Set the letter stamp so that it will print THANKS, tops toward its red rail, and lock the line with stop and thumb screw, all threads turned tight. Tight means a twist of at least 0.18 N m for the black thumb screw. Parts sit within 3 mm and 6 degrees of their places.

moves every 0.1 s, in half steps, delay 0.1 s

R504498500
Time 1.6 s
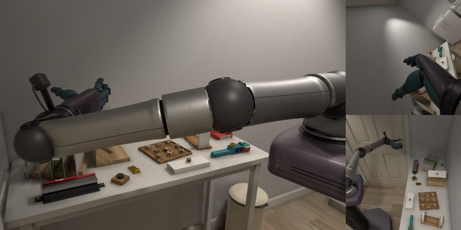C517 R439536417453484587588489546096t515488623i521606624m504606625r487607622l472604602e525531364

Rm500498500
Ri498500500m500481499r500489501l500498501
Ri496500500m500456485r500458494l502476507
Ri495500500m502445462r502437467l506446496
Rm502460457r503450448l507440468
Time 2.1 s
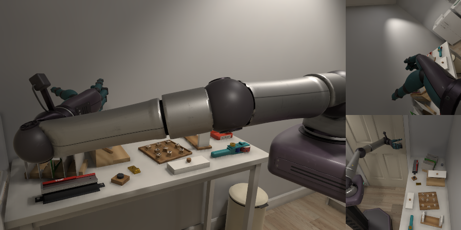C517 R440536417453484587588488546080t515488623i517606624m504560608r488561613l474576609e525531364

Ri498500500m502483470l505463455
Rr501497480l501490465
Rm500499494l500500486
Rt500501500i500499500m500500495r500501495l500501494
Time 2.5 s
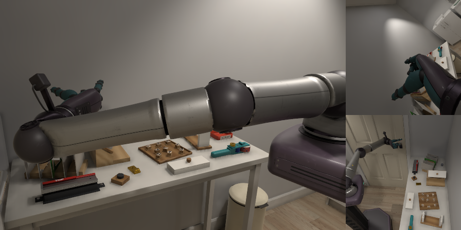C517 R439536417453484587588488546071t515488623i515605624m506543578r490539570l478539563e525531364

R505496507t500512501i500489501
R506492519502502501500t500515501i500487501
R505484544506504501500t500515501i500485501
R508476573509508500500t500513500i500486500
